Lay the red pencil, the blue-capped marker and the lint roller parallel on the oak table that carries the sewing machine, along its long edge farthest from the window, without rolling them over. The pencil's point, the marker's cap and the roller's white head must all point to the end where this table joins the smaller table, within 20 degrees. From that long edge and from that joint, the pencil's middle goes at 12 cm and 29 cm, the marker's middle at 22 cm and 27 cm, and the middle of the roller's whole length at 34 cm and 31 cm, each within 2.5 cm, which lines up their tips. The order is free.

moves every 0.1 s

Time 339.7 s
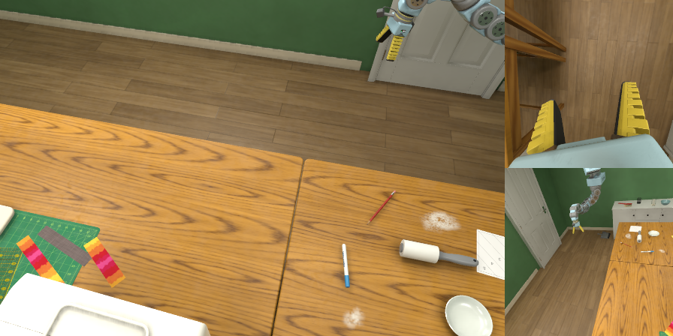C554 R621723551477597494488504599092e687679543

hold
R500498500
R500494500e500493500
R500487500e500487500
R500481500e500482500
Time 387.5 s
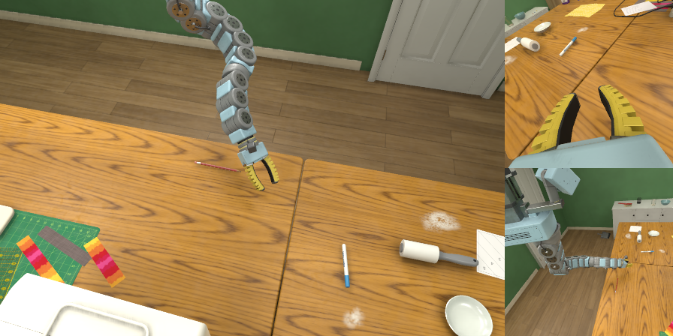C554 R510750415544556430415500447037e489710517

B521563465
B519565463
B519567462
B517570462
B514572461
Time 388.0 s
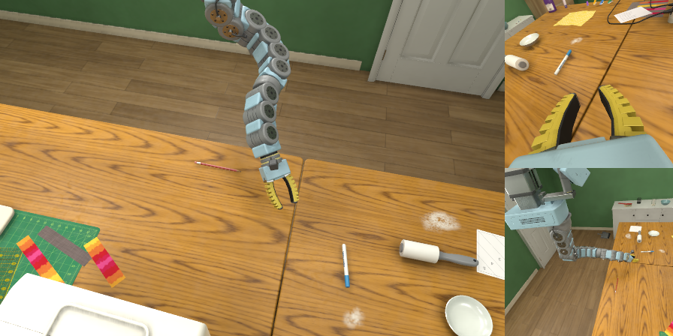C554 R524750397533556424409500459037e518710502

B513572461
B511572461
B509572461
B507572462
B504571463
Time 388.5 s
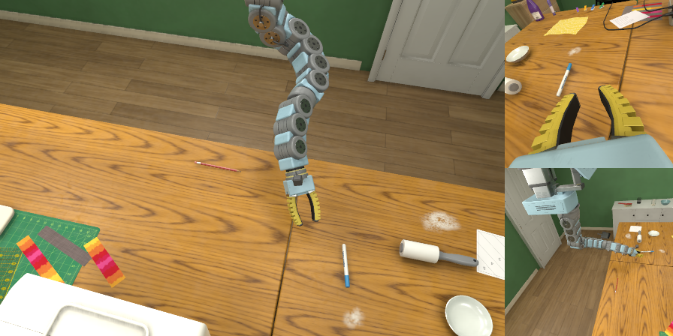C554 R539750382522556420404500474037e548710486

B501569463
B499567463
B498564465
B497562467
B495559468
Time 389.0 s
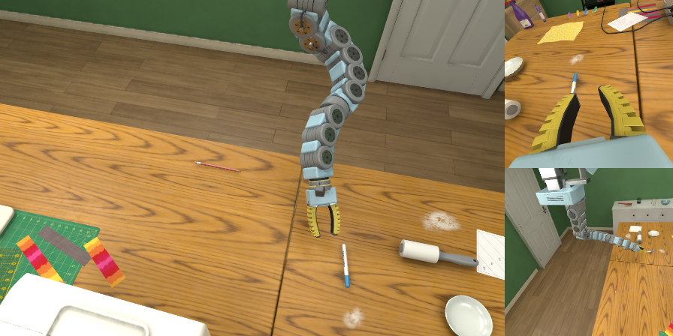C554 R551750373511557418401500487037e574710474

B494555469
B493552470
B492548472
B492544475
B492540477
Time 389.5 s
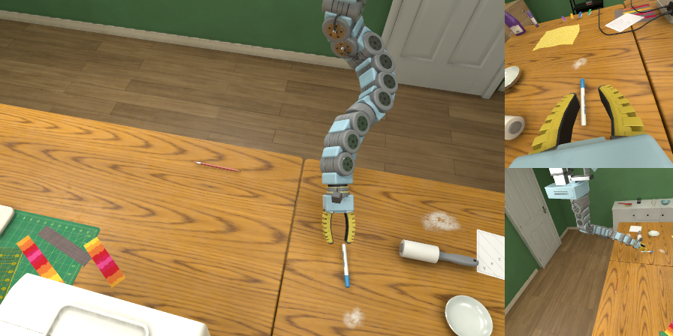C554 R560750367501557418400500498037e594710466

B492536479
B492531482
B493526485
B494522487
B495518489
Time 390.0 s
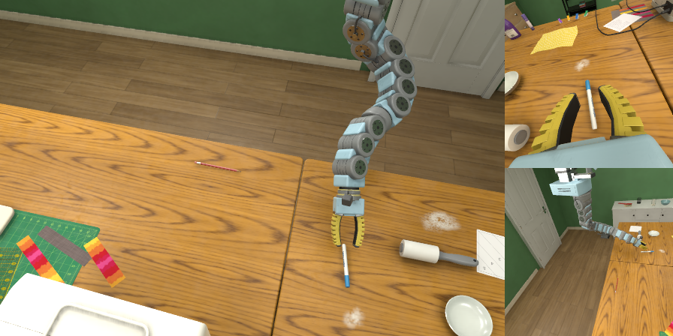C554 R565750365496556418400500505037e606710461

B496513492
B497509494
hold
hold
hold
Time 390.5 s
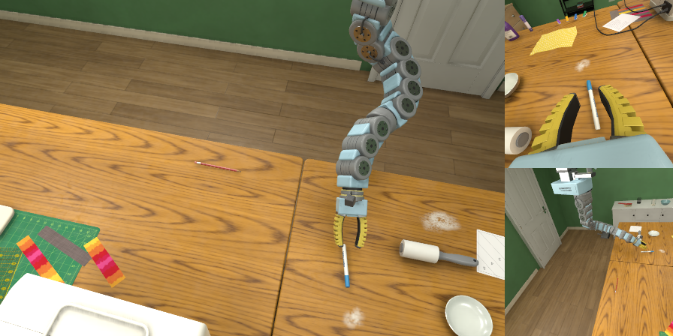C554 R566750365494557418400500507037e609710460

hold
R500502499
R501510494
R501519488500499500500
R502526484
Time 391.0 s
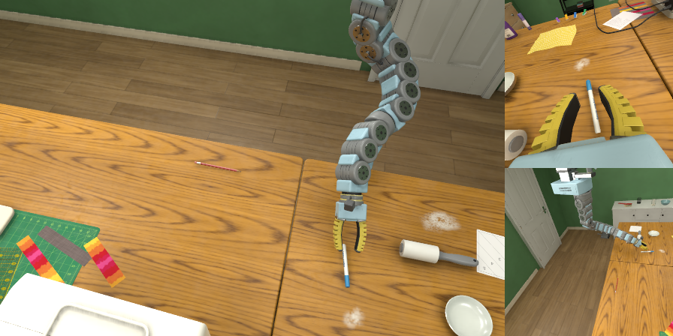C554 R566754362494556418400500507037e607713459

R502531484
R502529487500499499500
R500524490
R500516493
R500510497
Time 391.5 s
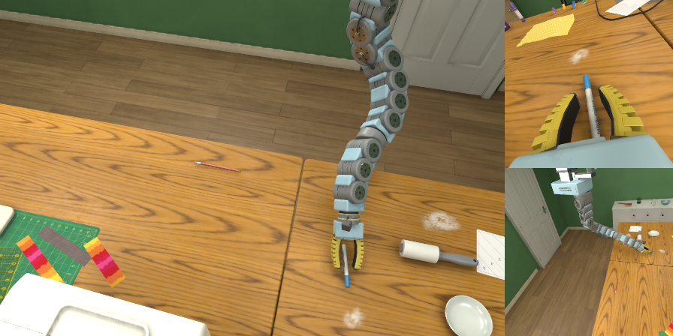C554 R566768355495556418400500506037e600720456

R501505499
hold
hold
R500501500500500500490
R500501500500500500490
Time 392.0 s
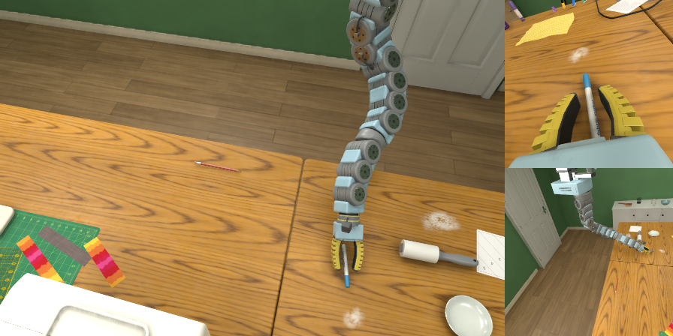C554 R566769355495556417400500506030e600721456

R500501500500500500490
R502501500500500500471
hold
hold
R499501500
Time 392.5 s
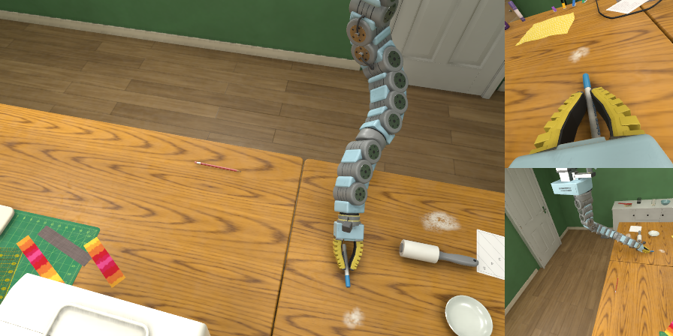C554 R567769355495556417400500506008e600721456

hold
R500500500
hold
hold
hold
hold
